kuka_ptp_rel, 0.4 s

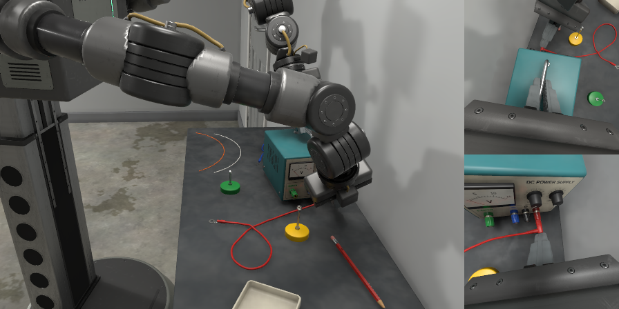R joints 85 26 -106 49 -46 35 9, 703 -219 34, 14 57 -81, 87 32 38, 0. L joints 103 -2 -112 76 -43 3 -79, 631 -102 141, 32 -41 -85, -92 -35 -18, 8. Torso joints 737. Base. Camera 596 -909 455, -14 89 -43, 99 16 1

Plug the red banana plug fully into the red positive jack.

R: PTP_REL {A1 0.24, A2 -0.11, A3 -1.17, A4 -2.15, A5 -0.03, A6 2.10, A7 -1.13}
L: PTP_REL {A1 0.46, A2 0.53, A3 0.32, A4 1.27, A5 -0.09, A6 -0.73, A7 0.46}
L: GRIP(27.7)
